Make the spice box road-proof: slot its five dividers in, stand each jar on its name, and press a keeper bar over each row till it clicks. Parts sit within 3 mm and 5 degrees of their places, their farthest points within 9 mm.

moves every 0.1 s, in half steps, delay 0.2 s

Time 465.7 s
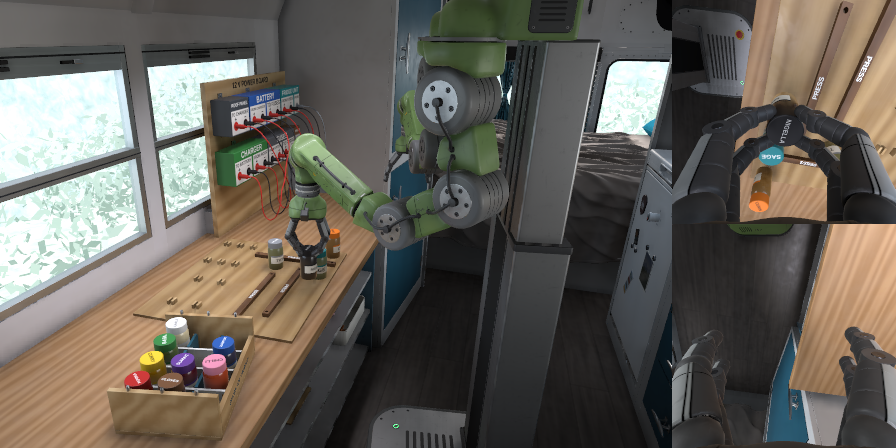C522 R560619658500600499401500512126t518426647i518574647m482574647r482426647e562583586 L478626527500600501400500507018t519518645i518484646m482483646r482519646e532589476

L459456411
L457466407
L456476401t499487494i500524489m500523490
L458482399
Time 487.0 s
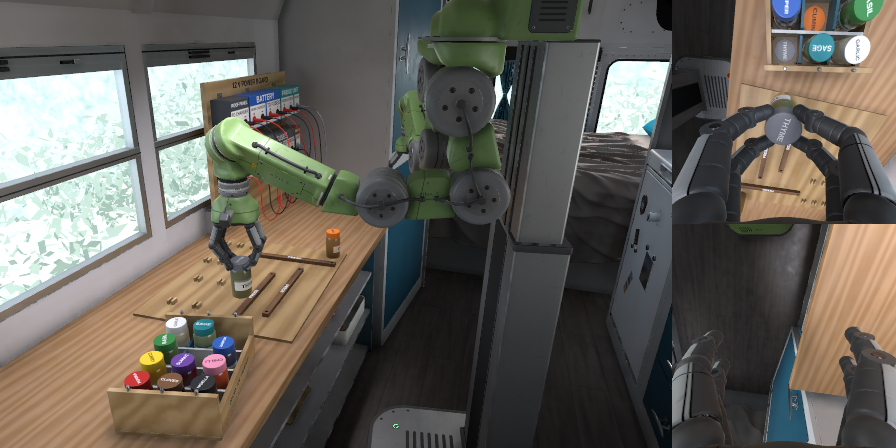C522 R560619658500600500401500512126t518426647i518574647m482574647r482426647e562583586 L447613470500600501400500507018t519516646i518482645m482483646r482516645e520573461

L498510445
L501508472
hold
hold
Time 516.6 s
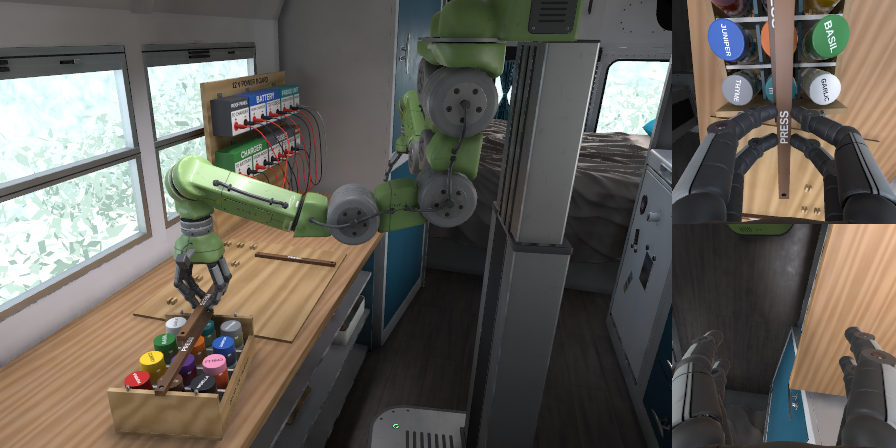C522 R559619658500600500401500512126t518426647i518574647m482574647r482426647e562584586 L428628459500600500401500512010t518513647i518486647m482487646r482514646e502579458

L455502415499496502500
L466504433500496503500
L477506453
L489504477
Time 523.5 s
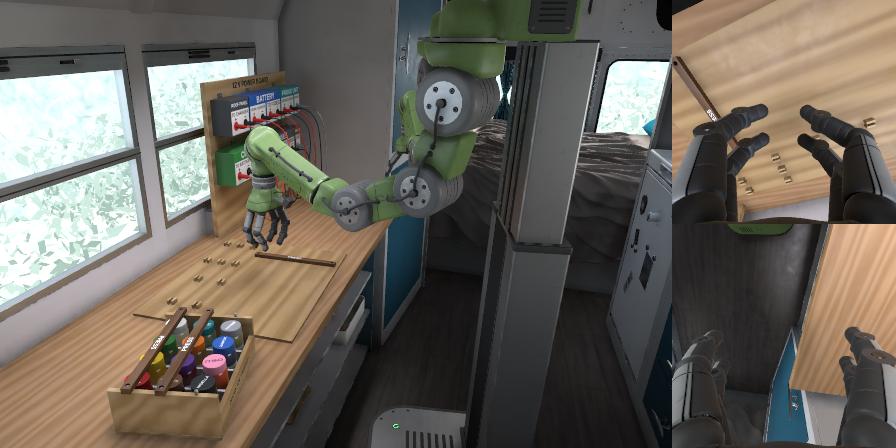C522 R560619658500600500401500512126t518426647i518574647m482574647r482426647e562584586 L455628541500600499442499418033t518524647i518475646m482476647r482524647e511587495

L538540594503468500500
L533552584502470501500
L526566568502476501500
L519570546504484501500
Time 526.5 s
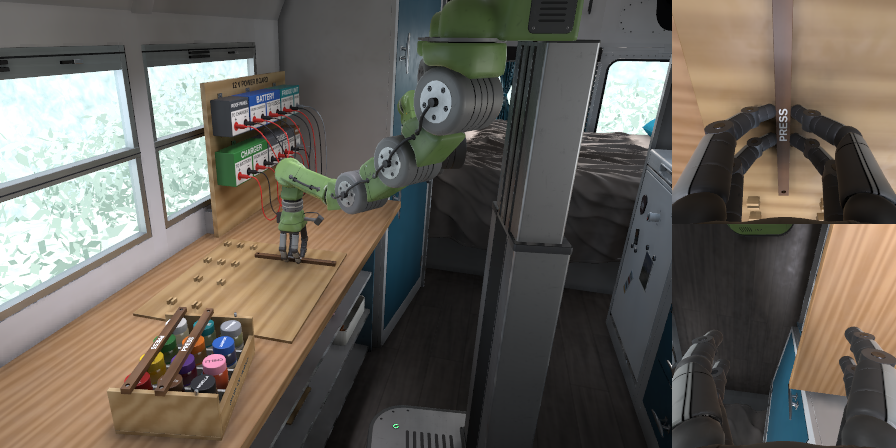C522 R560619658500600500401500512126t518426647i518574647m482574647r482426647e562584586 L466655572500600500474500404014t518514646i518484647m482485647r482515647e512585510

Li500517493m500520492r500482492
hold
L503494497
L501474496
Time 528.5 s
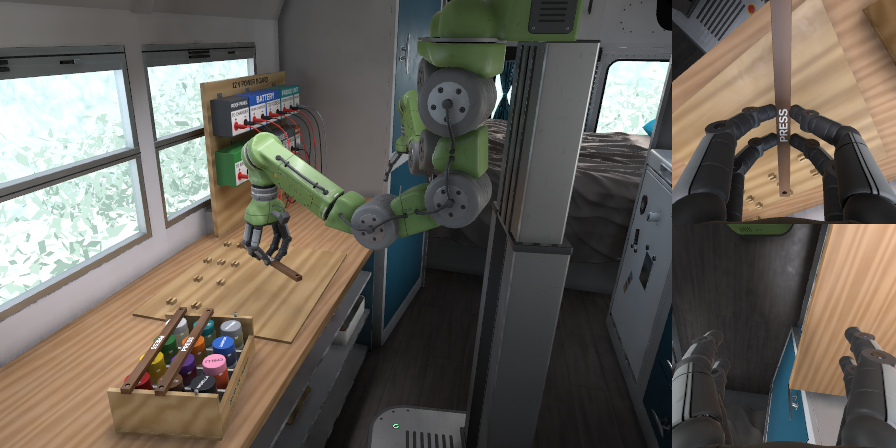C522 R560619658500600499401500512126t518426647i518574647m482574647r482426647e562584586 L456626505500600501418500443011t518512646i518485646m482487647r482513646e521590473

L484500388497532500500
L485500389497532500500
L484500391499532502500
L483500389499532502500
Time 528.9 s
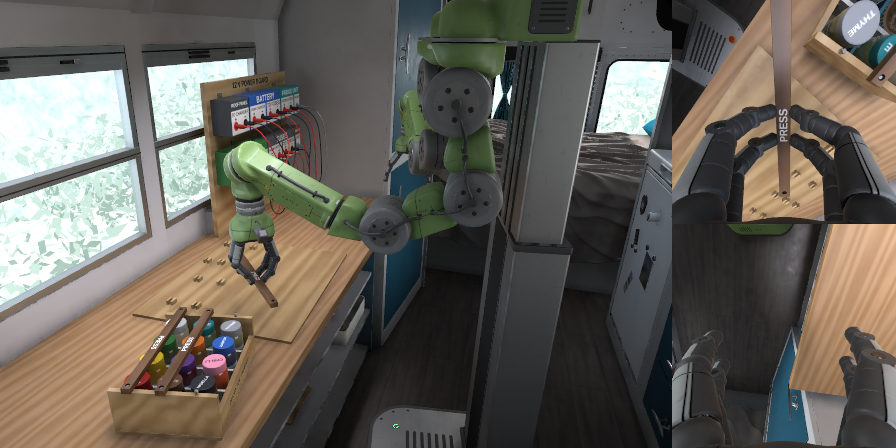C522 R560619658500600499401500512126t518426647i518574647m482574647r482426647e562584586 L452626481500600500406500465011t518512646i518485646m482487647r482513646e523588465

L483502389497532500500
L484502391497532500500
L484504391499532502500
L484506393500528500500
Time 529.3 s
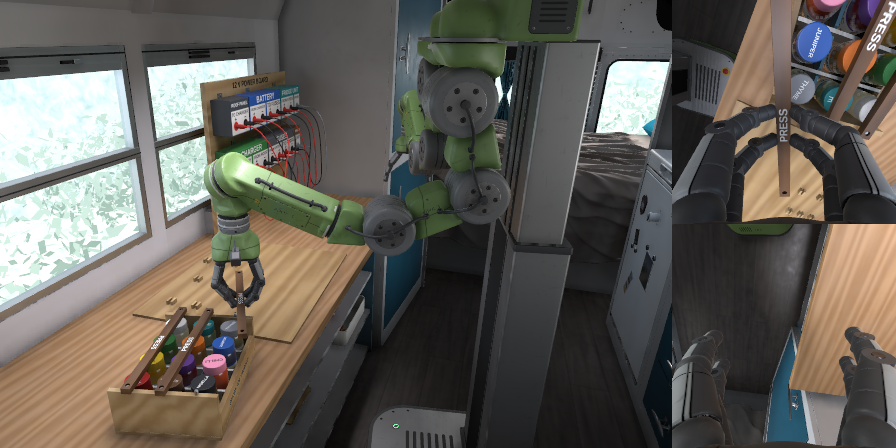C522 R559619658500600499401500512126t518426647i518574647m482574647r482426647e562584586 L448627457500600500401500489011t518512646i518485646m482487647r482513646e522585459

L485506402500522500500
L489510424499514502500
L494512447497508500500
L498506472
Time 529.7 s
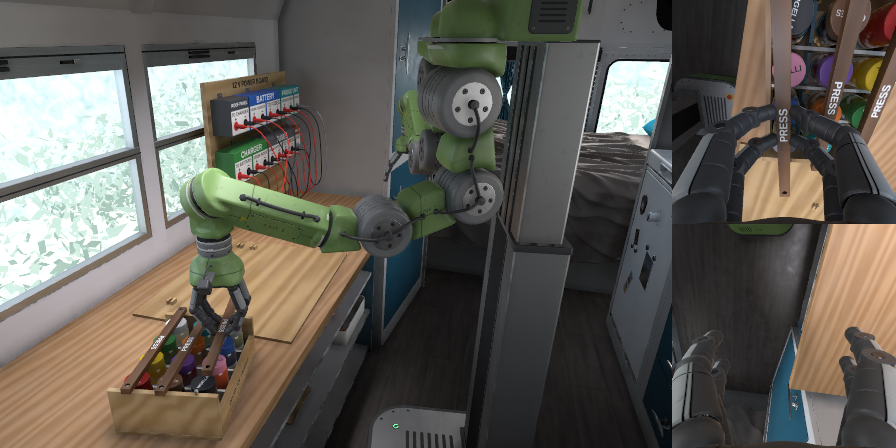C522 R559619658500600500401500512126t518426647i518574647m482574647r482426647e562584586 L444629437500600501400500506011t518512646i518485646m482487647r482513646e517584452

L499500492499500502500
hold
Lt500487495i500516494r500483493
hold
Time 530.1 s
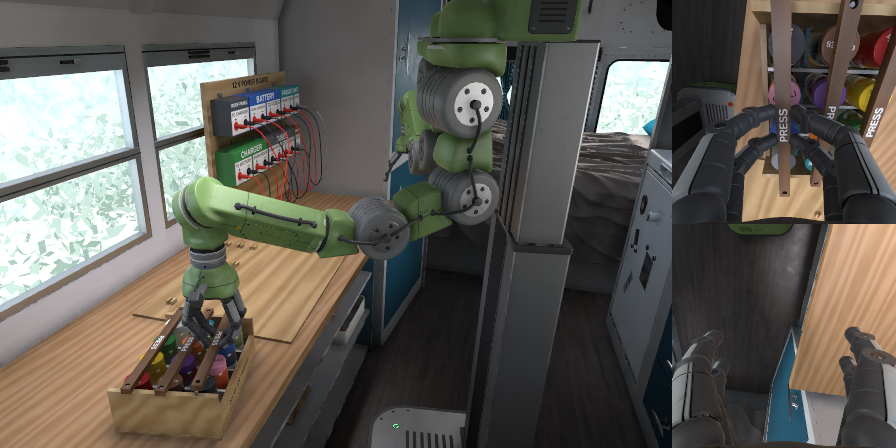C522 R560619658500600500401500512126t518426647i518574647m482574647r482426647e562584586 L444630433500600500400500507011t518512646i518485646m482487647r482513646e517584451

hold
hold
L503500500
hold
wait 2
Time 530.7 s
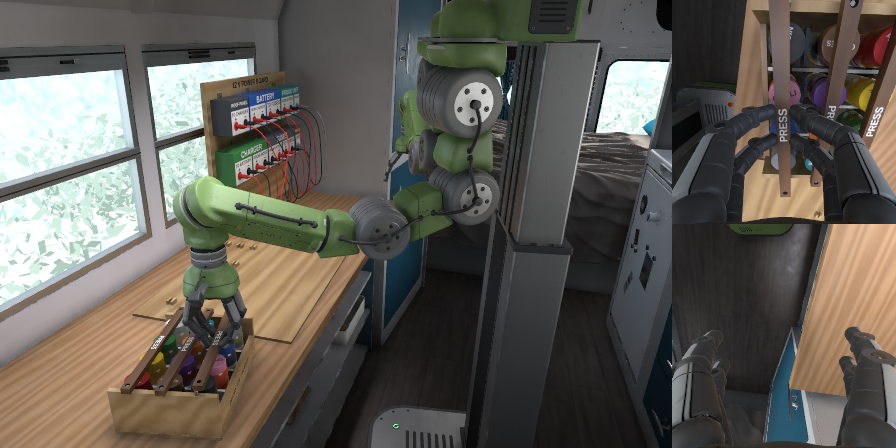C522 R559619658500600500401500512126t518426647i518574647m482574647r482426647e562584586 L444630433500600500400500507011t519511646i518485647m482487647r482513646e517584451

L500500500500506500500
L499500502500512500500
hold
hold
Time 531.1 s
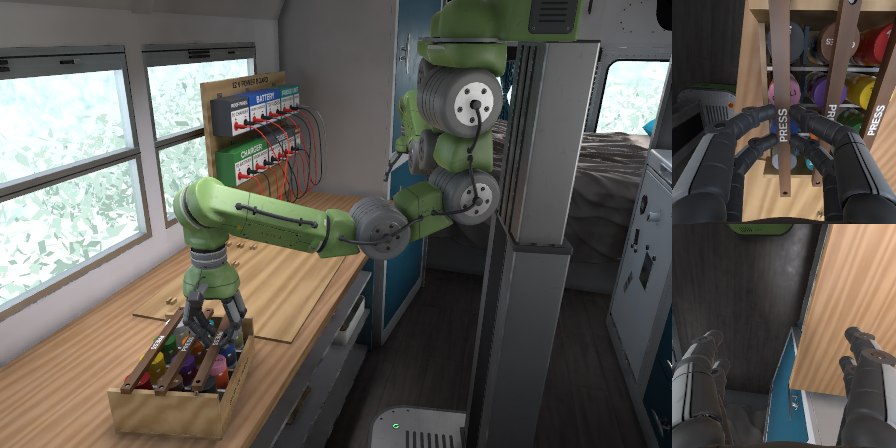C522 R560619658500600500401500512126t518426647i518574647m482574647r482426647e562584586 L444630434500600500401500512011t519511646i518485647m482487647r482513646e517584451

hold
L501504498
L501508498
L501508498
L501506498
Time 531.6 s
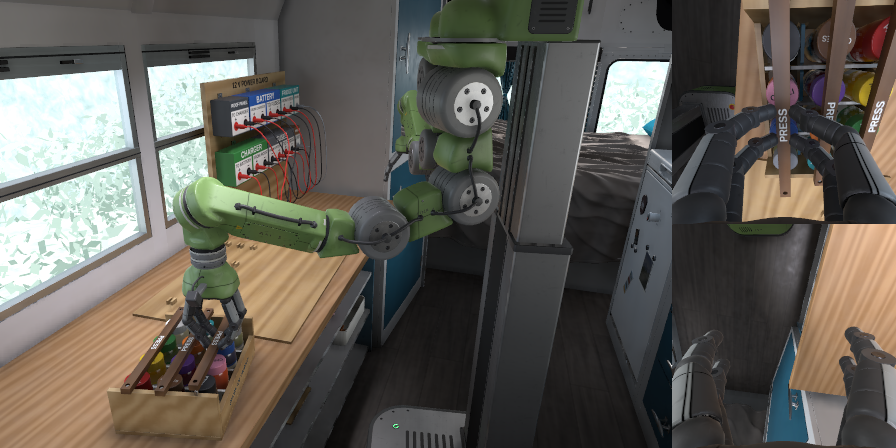C522 R560619658500600500401500512126t518426647i518574647m482574647r482426647e562584586 L443631434500600500401500512011t519511646i518485647m482487647r482513646e517584451

L503506500
L504508498
L501510498
L501508498
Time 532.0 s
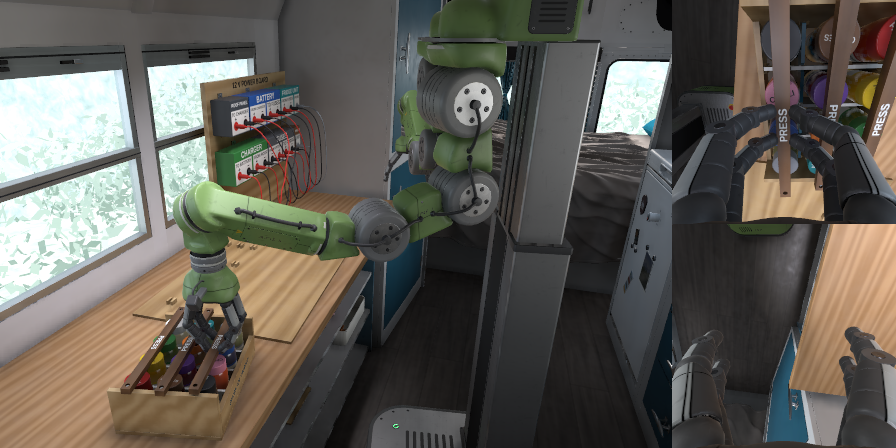C522 R559619658500600500401500512126t518426647i518574647m482574647r482426647e562584586 L444633434500600500401500512011t519511646i518485647m482487647r482513646e517585451

L501504498
hold
hold
L503508500t500479489i500528486m500531483r500472486
L503514500t500470481i500541474m500543470r500459473
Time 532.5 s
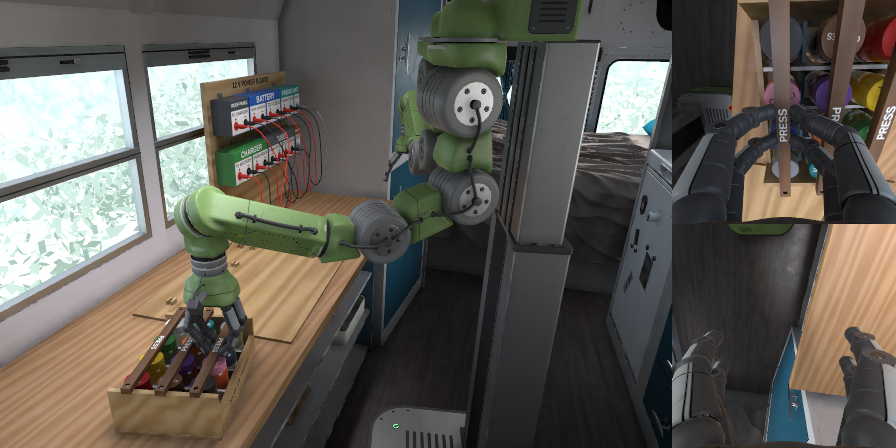C522 R560619658500600500401500512126t518426647i518574647m482574647r482426647e562584586 L443634434500600500401500512011t519511646i518485646m482487647r482513646e517586451

L503522500t500468478i500544469m500546465r500456469
L503530500m500546466
Lt500469480m500545468r500457469
L503526497501500498500
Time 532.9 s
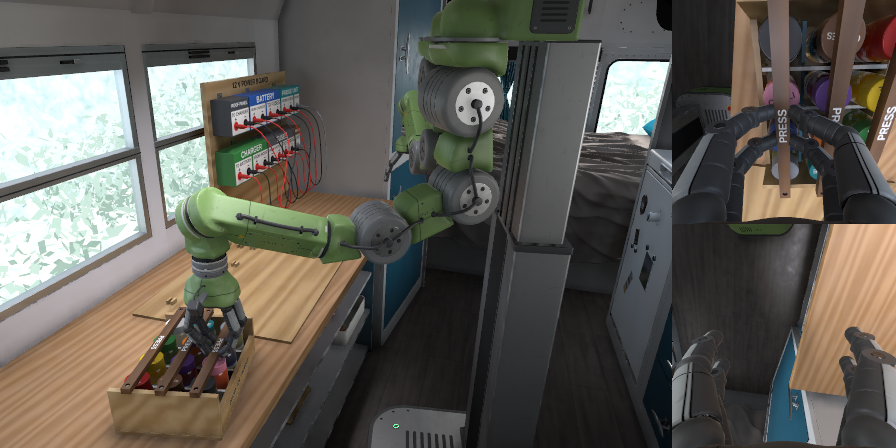C522 R560619658500600499401500512126t518426647i518574647m482574647r482426647e562584586 L443635434499600499401499512009t519510645i518485646m482487646r482512645e517586451

L503516497
L504506498
L501500498
L503496500
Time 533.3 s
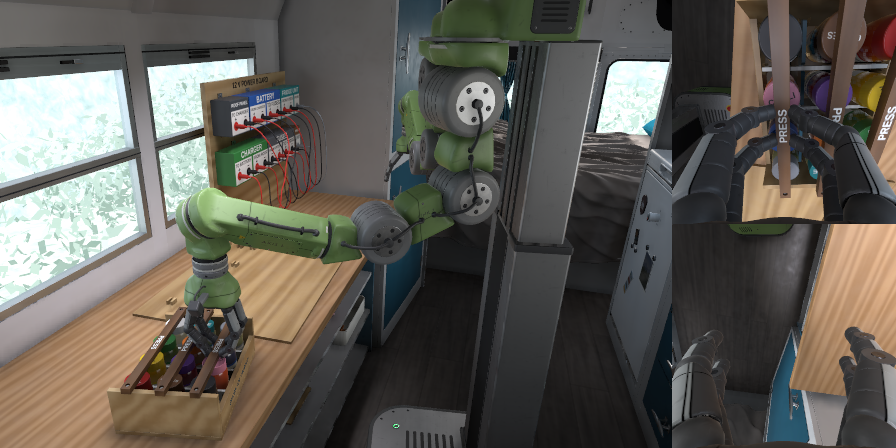C522 R560619658500600500401500512126t518426647i518574647m482574647r482426647e562584586 L443635434499600500401499513009t519510645i518485646m482487646r482512646e517586451

hold
hold
hold
Lt500476487i500535480m500537478r500465479
Lt500491496i500513495m500514495r500487495
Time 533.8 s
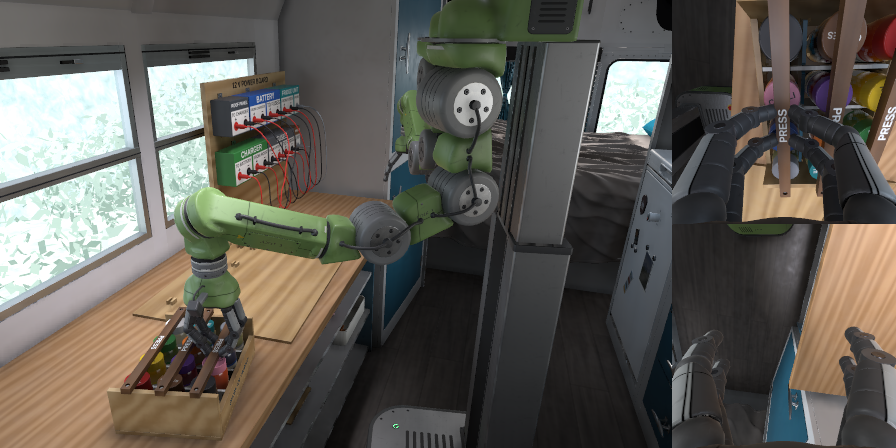C522 R559619658500600500401500512126t518426647i518574647m482574647r482426647e562584586 L443635434500600500401500512009t519510645i518485646m482487646r482512646e517586452

Lt500501500i500500501m500500501r500500501
Lt500501500i500499500m500499500r500501500
Lt500501499i500499499m500499499r500501499
L501500498t500501499i500498499m500498499r500501499
Lt500505499i500495499m500494499r500504499
Lt500514500i500488500m500488500r500512500
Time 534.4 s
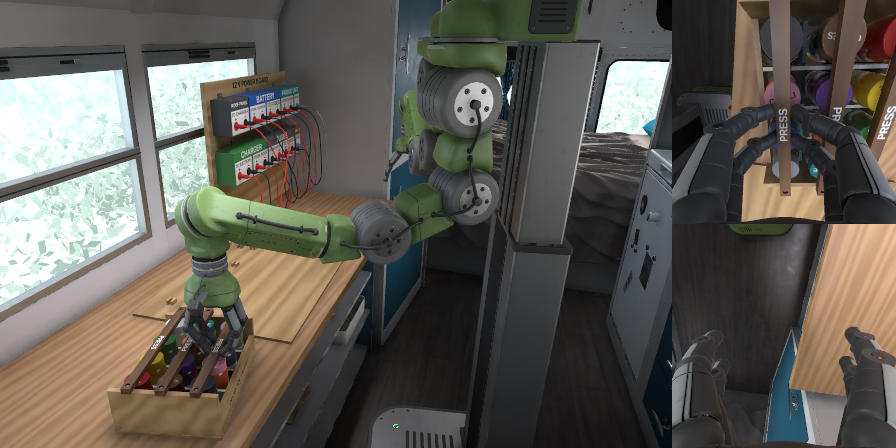C522 R560619658500600500401500512126t518426647i518574647m482574647r482426647e562584586 L444634434500600500401500512014t519514646i518483646m482485647r482515646e517586451

Lt500517501i500484501m500484500r500516500
Lt500519501i500482501m500482501r500519501
Lm500487500
Li500494500r500508500
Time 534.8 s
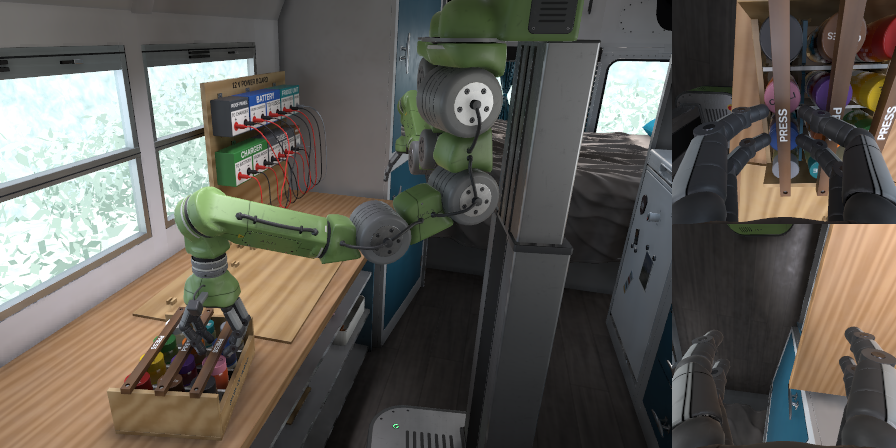C522 R560619658500600500401500512126t518426647i518574647m482574647r482426647e562584586 L444634434500600500401500512042t519528646i518471646m482472646r482527646e517586451

hold
hold
L501494498
L501470498
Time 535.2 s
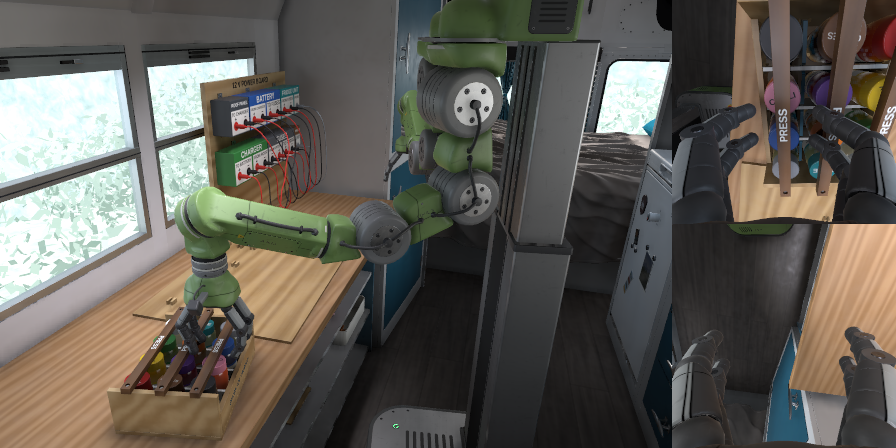C522 R560619658500600500401500512126t518426647i518574647m482574647r482426647e562584586 L444634434500600500401500512060t519538646i518462647m482462646r482538647e517586451

L505444497
L512422489
L521414476
L536422459
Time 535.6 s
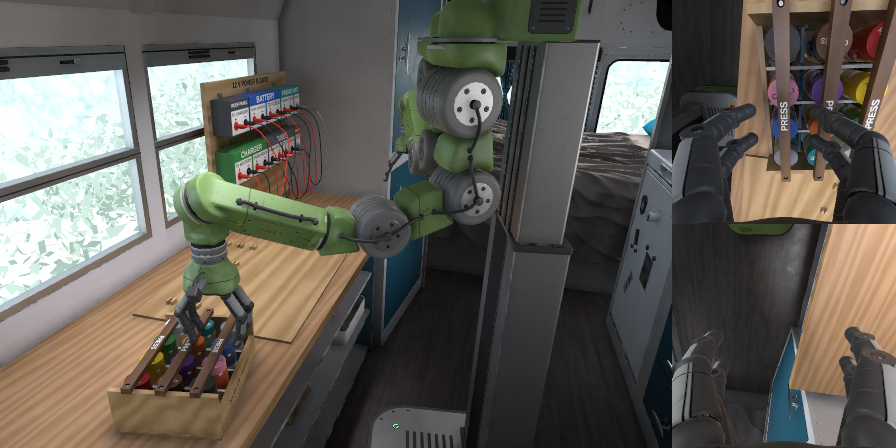C522 R559619658500600500401500512126t518426647i518574647m482574647r482426647e562584586 L444623433499600500401500512060t519538646i518462647m482462646r482538646e517581451

L546438447
L545458449
L534472458
L520486475e505492494
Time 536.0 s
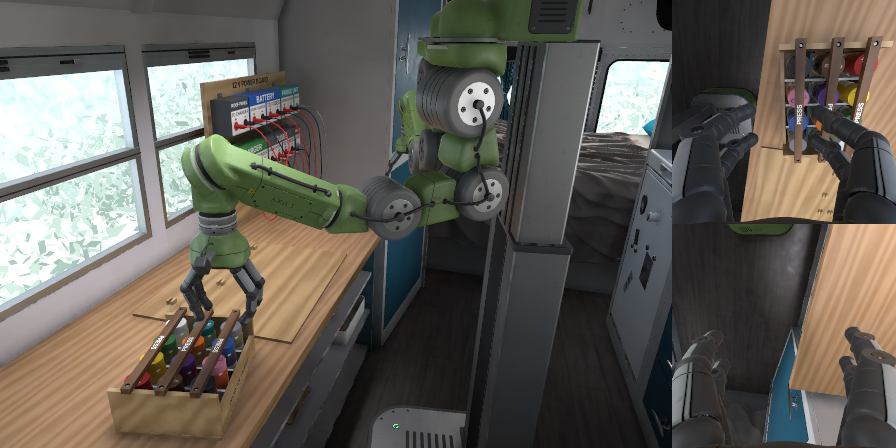C522 R560619658500600500401500512126t518426647i518574647m482574647r482426647e562584586 L453610423499600500401499512060t519538646i518462647m482462646r482538646e522572449

Le500502497
hold
hold
hold
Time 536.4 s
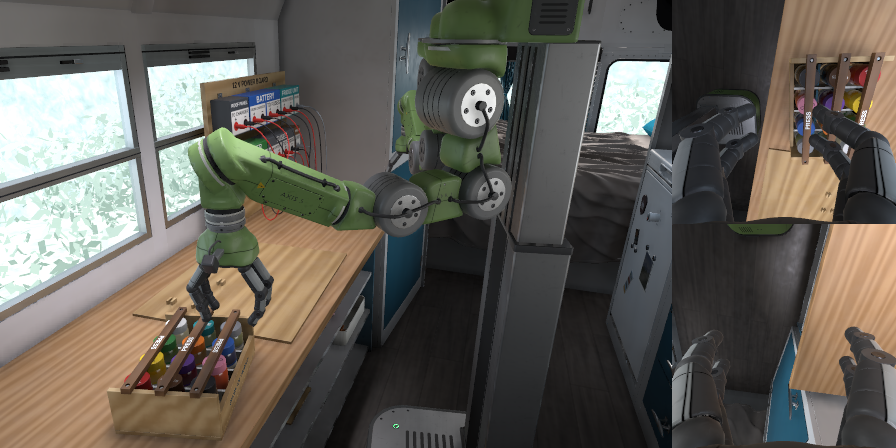C522 R559619658500600500401500512126t518426647i518574647m482574647r482426647e562584586 L455608420500600500401500512060t519538646i518462647m482462646r482538646e522571448

L503498500
hold
hold
hold
hold
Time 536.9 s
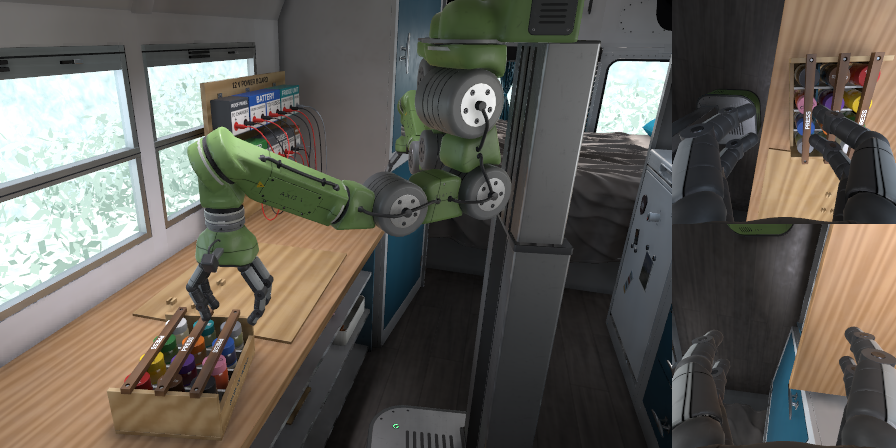C522 R560619658500600500401500512126t518426647i518574647m482574647r482426647e562584586 L455608420500600500401500512060t519538646i518462647m482462646r482538646e522571448

hold
hold
hold
hold
